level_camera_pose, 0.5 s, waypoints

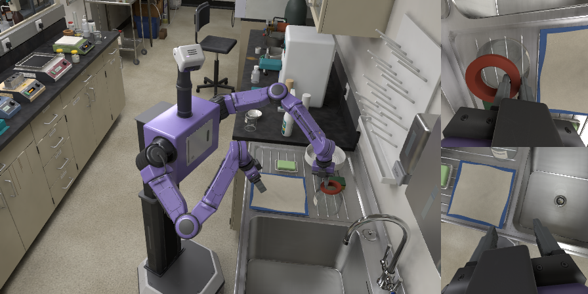R 202 1008 1166, 49 86 14, 27 0 -96, 69. L 517 1115 1286, 16 99 -6, -91 17 37, 19. Base. Camera 1233, 2 58 81, 100 -4 0
R550752541549586514527500404069 L629779572516599494409517537019 B500500500

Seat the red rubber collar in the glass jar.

R550752542 L628779572502600499407502537000
